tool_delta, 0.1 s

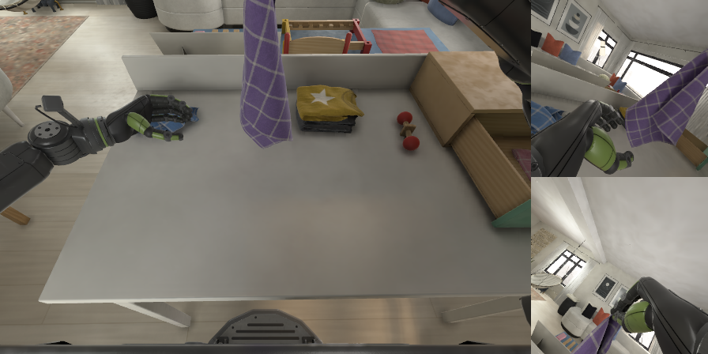R 3 43 415, -33 53 78, -21 -85 48, 0, tips 14 44 124, 22 49 125, 6 50 125, -13 47 122, -28 49 109. L -177 358 401, 95 28 -9, -14 16 -98, 50, tips 15 -14 124, 21 -79 125, 4 -79 126, -12 -80 122, -28 -82 109. Base. Head 0 54. Camera 1376, 0 81 59, 100 0 0

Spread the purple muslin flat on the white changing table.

R500500500t507541473i496474485m499487493r500500500l500500500 L501497504505516490499t500500500i500500500m500500500r500500500l500501500 B500500500
